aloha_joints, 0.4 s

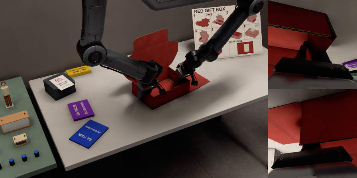R joints 15 39 -99 83 24 -36 68, 262 -187 20, 47 12 -87, -24 97 0, 7. L joints 4 15 -89 76 36 -60 71, 201 33 29, 36 8 -93, -24 97 -1, 37. Torso joints 688. Base. Camera -1036 553 1045, 76 -29 -59, -36 -93 -1
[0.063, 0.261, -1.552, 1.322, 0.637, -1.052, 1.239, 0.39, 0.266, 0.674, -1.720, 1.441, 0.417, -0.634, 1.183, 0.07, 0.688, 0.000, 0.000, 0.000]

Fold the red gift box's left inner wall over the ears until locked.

[0.105, 0.202, -1.744, 1.199, 0.891, -1.027, 1.217, 0.39, 0.262, 0.657, -1.722, 1.404, 0.418, -0.605, 1.191, 0.04, 0.687, 0.000, 0.000, 0.000]
